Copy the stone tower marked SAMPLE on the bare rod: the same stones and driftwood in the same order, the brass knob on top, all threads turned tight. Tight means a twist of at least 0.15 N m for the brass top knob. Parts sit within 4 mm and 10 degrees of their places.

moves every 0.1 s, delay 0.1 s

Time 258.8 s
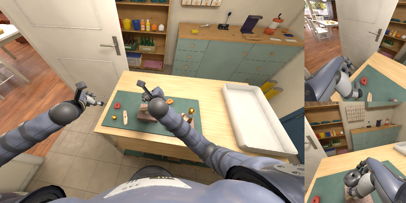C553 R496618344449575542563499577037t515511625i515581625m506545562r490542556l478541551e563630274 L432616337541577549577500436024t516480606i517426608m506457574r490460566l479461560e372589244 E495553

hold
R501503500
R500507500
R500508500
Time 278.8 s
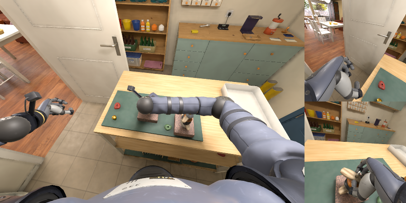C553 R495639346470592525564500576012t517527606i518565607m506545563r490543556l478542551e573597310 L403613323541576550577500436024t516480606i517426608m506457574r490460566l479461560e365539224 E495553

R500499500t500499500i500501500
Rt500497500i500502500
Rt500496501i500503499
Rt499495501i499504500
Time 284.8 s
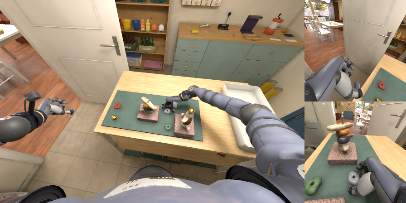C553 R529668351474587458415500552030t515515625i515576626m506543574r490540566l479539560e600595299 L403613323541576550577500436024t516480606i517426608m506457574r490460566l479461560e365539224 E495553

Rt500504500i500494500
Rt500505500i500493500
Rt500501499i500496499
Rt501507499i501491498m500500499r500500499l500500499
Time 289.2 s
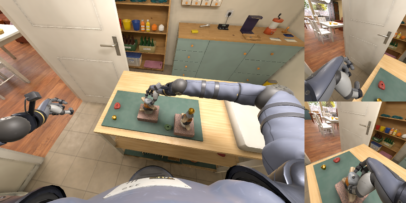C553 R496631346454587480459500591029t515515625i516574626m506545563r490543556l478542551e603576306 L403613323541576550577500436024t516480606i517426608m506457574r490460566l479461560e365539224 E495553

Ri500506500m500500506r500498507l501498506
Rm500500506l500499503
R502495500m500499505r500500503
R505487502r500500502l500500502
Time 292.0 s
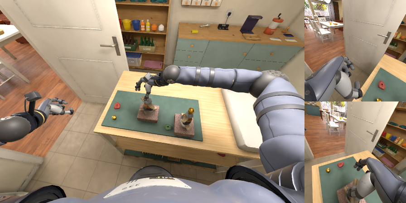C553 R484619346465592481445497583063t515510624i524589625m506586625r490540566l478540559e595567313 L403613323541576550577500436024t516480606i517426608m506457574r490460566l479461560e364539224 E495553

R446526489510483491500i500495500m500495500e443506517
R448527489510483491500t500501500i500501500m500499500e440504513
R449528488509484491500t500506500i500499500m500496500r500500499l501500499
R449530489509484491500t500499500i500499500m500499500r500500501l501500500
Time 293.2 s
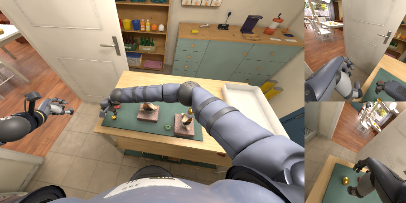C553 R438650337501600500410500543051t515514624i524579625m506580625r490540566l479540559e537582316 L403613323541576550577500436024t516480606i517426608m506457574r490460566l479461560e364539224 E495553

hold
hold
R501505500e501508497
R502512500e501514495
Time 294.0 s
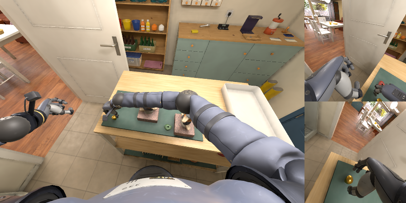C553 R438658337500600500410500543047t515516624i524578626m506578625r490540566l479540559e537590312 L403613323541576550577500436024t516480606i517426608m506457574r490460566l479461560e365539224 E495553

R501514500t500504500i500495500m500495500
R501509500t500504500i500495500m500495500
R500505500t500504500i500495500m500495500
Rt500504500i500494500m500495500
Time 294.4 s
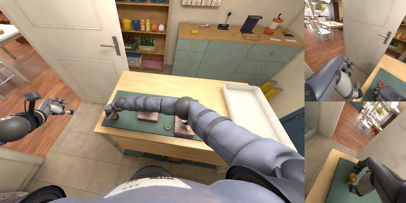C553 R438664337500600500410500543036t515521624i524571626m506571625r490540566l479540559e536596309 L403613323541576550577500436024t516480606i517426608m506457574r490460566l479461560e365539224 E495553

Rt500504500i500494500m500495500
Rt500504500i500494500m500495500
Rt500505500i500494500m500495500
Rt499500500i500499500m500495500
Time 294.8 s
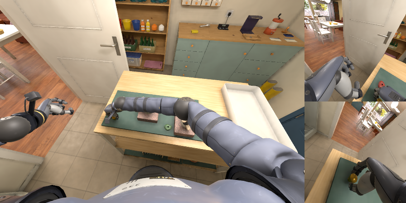C553 R438664337500600500410500543026t515524625i524565626m506565625r490540566l479540559e536596308 L403613323541576550577500436024t516480606i517426608m506457574r490460566l479461560e365539224 E495553

Rt500502499i500497499m500499499
Rt500508498i499495498m500497498r500500499
Rt501515497i499492498m500495498r500500497l500500497
Rt501518496i498491498m500493498
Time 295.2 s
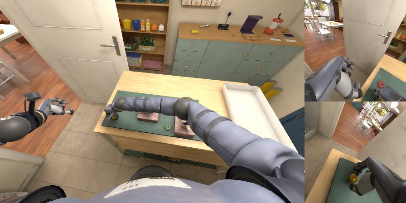C553 R438664337500600500410500543024t515525624i524564625m506564625r490540566l479540559e536596308 L403613323541576550577500436024t516480606i517426608m506457574r490460566l479461560e365539224 E495553

Rr500500497
Ri498490497m499493497r500500497l501500498
R501498500r500500497l501501498
R503487501r500500497l501501498
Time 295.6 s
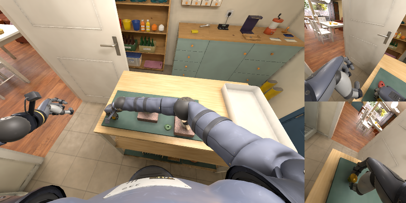C553 R438664337500600500410500543023t515526624i524564626m506564625r490540562l479540556e536596308 L403613323541576550577500436024t516480606i517426608m506457574r490460566l479461560e365539224 E495553

R507474501500498501500t502517495r500500497l500500498
R520464503500489500500
R533457505500479500500r500501497l500500498
R541456507499475500500
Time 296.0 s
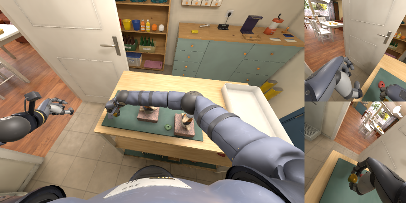C553 R445652338500600501405500533023t515526624i524564626m506563625r491540559l479540553e543592313 L403613323541576550577500436024t516480606i517426608m506457574r490460566l479461560e365539224 E495553

R544460507499474500500
R546463507499474500500r499501499l500501499
R547464507499473500500
R548465507499473500500
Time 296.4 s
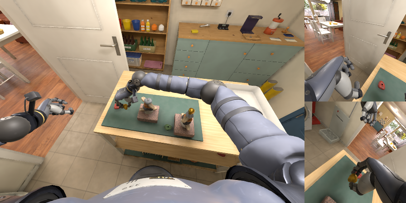C553 R464635341500600500400500494023t515526624i524564626m506563625r490541557l479541552e561583318 L403613323541576550577500436024t516480606i517426608m506457574r490460566l479461560e365539224 E495553

R548466507499474500500r500502499l500501499
R549467508500474499500e522481502
R549470508500475499500
R540478506499482500500
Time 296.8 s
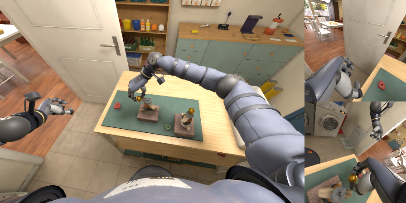C553 R486620344500600501410500456023t515526624i524564626m506563625r490543556l478542551e573576319 L403613323541576550577500436024t516480606i517426608m506457574r490460566l479461560e365539224 E495553

R529489504499490500500
R516496503499496499500
hold
R500499500
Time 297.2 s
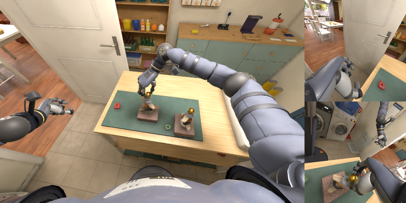C553 R496616346500600500417500444023t515526624i524564626m506563625r490543556l478542551e579573318 L403613323541576550577500436024t516480606i517426608m506457574r490460566l479461560e365539224 E495553

hold
hold
R500502500
R499504500
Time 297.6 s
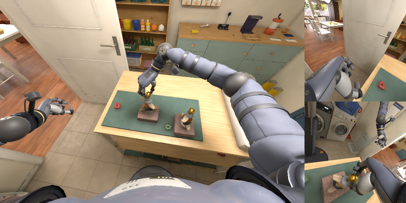C553 R496616346500600500417500444023t515526624i524564626m506563625r490543556l478542551e579573318 L403613323541576550577500436024t516480606i517426608m506457574r490460566l479461560e365539224 E495553

R499505500
R500505500
R500505499
R500505499
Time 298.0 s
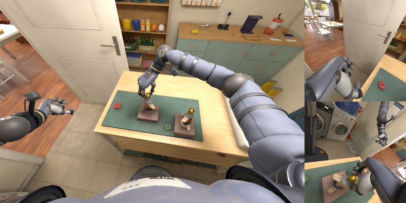C553 R496618346500600500417500444023t515526624i524564626m506563625r490543556l478542551e578574318 L403613323541576550577500436024t516480606i517426608m506457574r490460566l479461560e365539224 E495553

R501504500
R501504500
R501505500
R501505500
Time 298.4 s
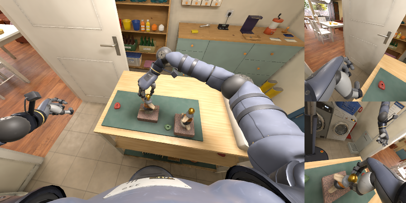C553 R496620346500600500417500444023t515526624i524564626m506563625r490543556l478542551e578575318 L403613323541576550577500436024t516480606i517426608m506457574r490460566l479461560e365539224 E495553

R501503500
hold
hold
R501501500500510500500t502515496
R501501500500523500500e521499494
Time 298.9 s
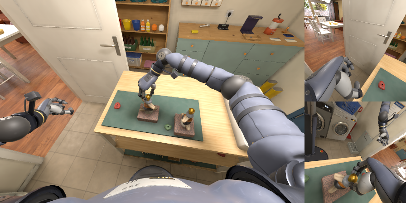C553 R496621346500600500416500446023t515526624i524564626m506563625r490543556l478542551e578576317 L403613323541576550577500436024t516480606i517426608m506457574r490460566l479461560e365539224 E495553

R502501500500535500500t502514497m500494498
R502501500500543500500
R501501500500545500500
R501501500500543500500i499491497
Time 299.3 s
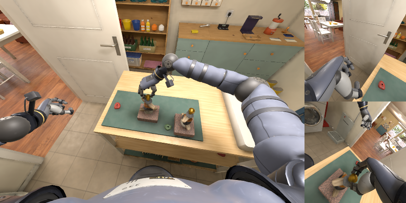C553 R496621346500600500400500499023t514526624i524564626m506564625r490543556l478542551e589575314 L403613323541576550577500436024t516480606i517426608m506457574r490460566l479461560e365539224 E495553

R501501500500541500500e511502494
R501501499500541500500
R500501499500543500500
R500502499500546500500
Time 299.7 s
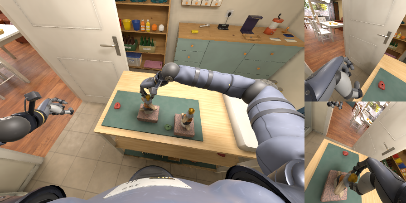C553 R496621346500600499419501558023t515527624i524564626m506564625r490543556l478542551e594575312 L403613323541576550577500436024t516480606i517426608m506457574r490460566l479461560e365539224 E495553

R500501499501549500500
R499501499501551500500
R499501499500552500500e458511511
R499501500500551500500
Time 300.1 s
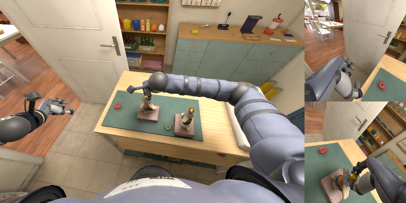C553 R496621346499600500480500598023t514526624i524564625m506564625r490543556l478542551e584581314 L403613323541576550577500436024t516480606i517426608m506457574r490460566l479461560e365539224 E495553

R499502500500551499500e451503509
R499502499500551499500e453486511
R498502499500551499500t504514496m500495498e456461515
R498502500499551499500e457447514
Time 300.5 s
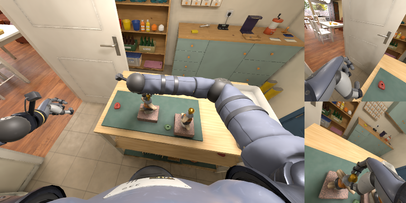C553 R496622346499600500554500584023t514526624i524564625m506564625r490543556l478542551e565581319 L403613323541576550577500436024t516480606i517426608m506457574r490460566l479461560e365539224 E495553

R499501501500549499500t503510498i498493499m500495499e462456507
R499501501500540500500t501503500i499498500m500498500e469471502
R499501501500527500500t500499500i500501500m500501500e480480500
R499500500499504501500t500498500i501502500m500502500e493483501
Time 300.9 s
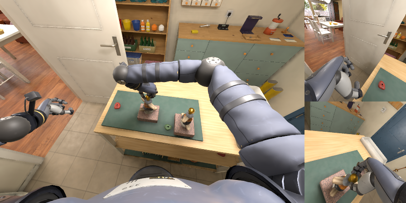C553 R496622346500600500594500533024t513526624i524564626m506565626r490543556l478542551e550562323 L403613323541576550577500436024t516480606i517426608m506457574r490460566l479461560e365539224 E495553

R499499500499482502500t501497500i501504500m500503500
R500499500498463503500t500496500i500504500m500504500
R501499500498451503500t501496500i499507499m500507499r500500503l500498504e533483502
R501499499498447502500r500499504l500499503
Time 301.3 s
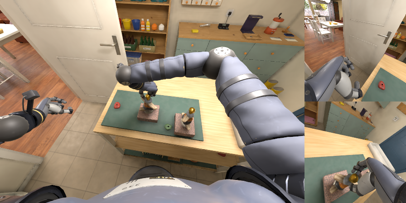C553 R496621346498600497576503565032t514522624i525568626m506569626r490543556l478542551e553555323 L403612323541576550577500436024t516480606i517426608m506457574r490460566l479461560e365538223 E495553

R501500500497447502500t501499500i499503500m501503500r500498507l501498506
R500501500496446501500r500499504l500500503e543490494
R500499501496446501500r500501504l500500503
R500499501497447500500r500500502l500500502e538493491
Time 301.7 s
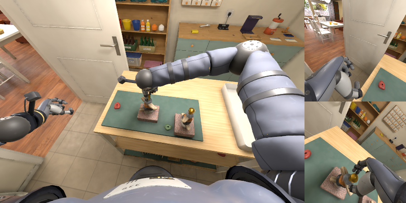C553 R496621345501600491504509600038t515520624i524573626m507573625r490541562l478540556e571548322 L403612323541576550577500436024t516480606i517426608m506457574r490460566l479461560e365538224 E495553

R499498501497449500500r500500502
R499500500497453500500
R499500501497458500500r500499501l500500501e513499496
R499500501498460499500r500499501
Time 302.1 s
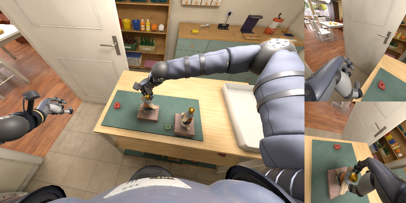C553 R496621345509599490435514575038t515520624i523573626m507573625r490541564l478540558e583547319 L403612323541576550577500436024t516480606i517426608m506457574r490460566l479461560e365538224 E495553

R499500501499461498500l500499501
R500501500499461498500r500500501
R500500499499459498500r500500501
R500500499499456497500e491529503
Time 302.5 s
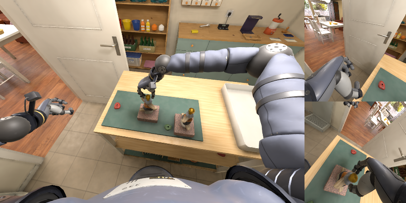C553 R496622346517598496405518524038t515520624i523573626m507573625r490541566l478539559e585550318 L403613323541576550577500436024t516480606i517426608m506457574r490460566l479461560e365539224 E495553

R499500499500454497500l501500500
R500501499501451497500
R500500498501447497500
R500500498502446497500
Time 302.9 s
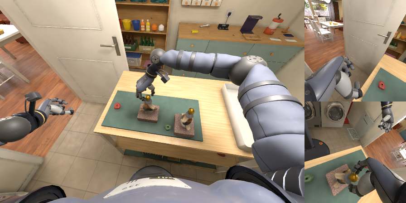C553 R496622345519598510414522455037t515520624i523572626m507573625r490540566l479539559e578560320 L403613323541576550577500436024t516480606i517426608m506457574r490460566l479461560e364539224 E495553

R501500498503446497500e470499505
R502500499503446498500
R502500499504446499500e477494503
R503500499504446499500e481491502
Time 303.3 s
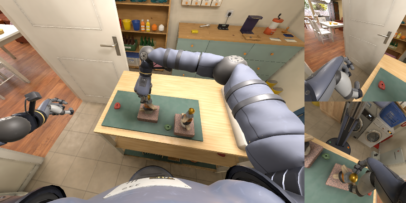C553 R496622345506596526476526407037t515520624i523572626m507573625r490540566l479539559e566561322 L403613323541576550577500436024t516480606i517426608m506457574r490460566l479461560e365539224 E495553

R503500500504446500500e487488501
R503500501504446501500
R503500501503448501500t500505500i500494500m500495500
R502500501502459501500e500493501
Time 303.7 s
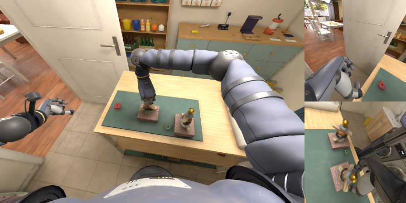C553 R496622345482595527552532421037t515521624i523572626m507573625r490540566l479539559e560557323 L403613323541576550577500436024t516480606i517426608m506457574r490460566l479461560e365539224 E495553

R502500501501471501500t500505500i500494500m500495500
R501500500501485500500t500504500i500499500
R500500500t500501500m499500500
R499500500500500500500t500504499i500496499m500498499r500500499
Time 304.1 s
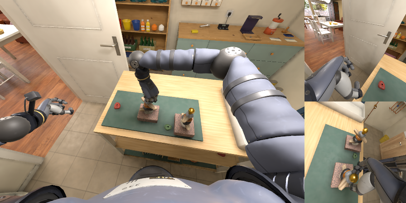C553 R496621345472594520576534445028t515525625i524568626m507568626r490540566l479539559e560555323 L403613323541576550577500436024t516480606i517426608m506457574r490460566l479461560e365539224 E495553

Rt501509498i499493498m500495498r500500497l500500498
R500500500500503500500t501512497i499491498m500493498
R500500500500513500500t500510497i499493498r500500497l501500497
R499500499500525500500r500500497
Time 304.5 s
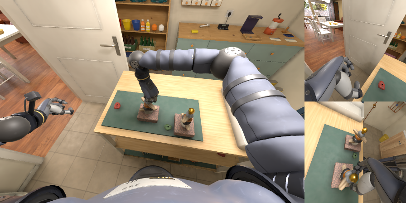C553 R496622345473594521574534442026t515527624i524567625m506568625r490540564l479539558e560555323 L403613323541576550577500436024t516480606i517426608m506457574r490460566l479461560e365539224 E495553

R498500498500539500500t501510498l501501498e501503500
R497499499500549501500r500500497l500500498
R496499499500553501500t502510498i499494499m500495498l500500498
R496500500500554500500t501509498r500500497l500500498e510502499
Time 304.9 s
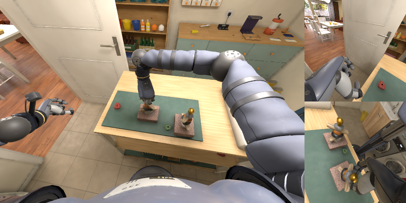C553 R496622345491594533525534409026t515527624i524567625m506568625r491540561l479540555e561557323 L403613323541576550577500436024t516480606i517426608m506457574r490460566l479461560e365539224 E495553

R497500500500554500500e513499499
R497500501500554500500r499501497l500501498
R497500502500554500500e516498498
R497500503501554500500
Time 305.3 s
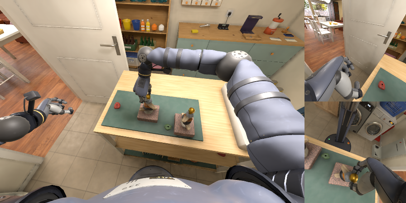C553 R496621345519594528450534421026t515527624i524567626m507568625r490541558l479540552e566557323 L403612323541576550577500436024t516480606i517426608m506457574r490460566l479461560e365539224 E495553

R498500503501554500500m500495499r500501499l500501499
R499500503500554501500e516492498
R499500504500554501500
R500500504500554500500r500502499e509486498
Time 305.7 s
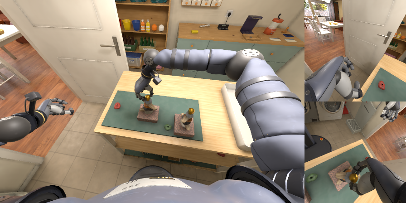C553 R496622346534594505407534484026t515526624i524567626m507567625r490542556l478541551e573555322 L403613323541576550577500436024t516480606i517426608m506457574r490460566l479461560e365539224 E495553

R501500504500554500500e506482498
R501500503500554500500e505486498
R502500503500555500500
R503500503500555500500e496489500
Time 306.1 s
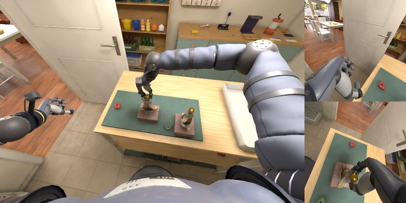C553 R496622346527594479426534557026t515526624i524566626m507567625r490543556l478541551e576549321 L403613323541576550577500436024t516480606i517426608m506457574r490460566l479461560e365539224 E495553

R503500502500554500500
R503500501500554499500e489490501
R503500501500555499500
R503500500500554500500
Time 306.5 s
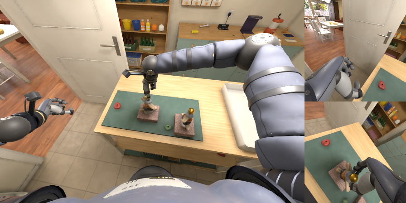C553 R496622346503594466493534594026t515526624i524566626m507567625r490543556l478541551e573545321 L403613323541576550577500436024t516480606i517426608m506457574r490460566l479461560e365539224 E495553

R503500499500554500500e485498502
R503500498500554500500
R502500498500554500500
R502500498499552500500t501507499i499496499m500497499e484503502
